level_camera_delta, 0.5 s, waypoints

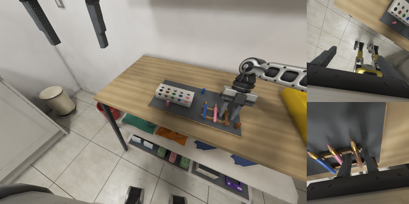R 325 391 287, -15 93 -34, 91 0 -41, 34. L -168 79 265, 0 100 0, 99 0 -16, 110. Base. Camera 418, 0 73 69, 100 0 0

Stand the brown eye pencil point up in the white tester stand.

R498492501501500500466 L500500500 B500500500
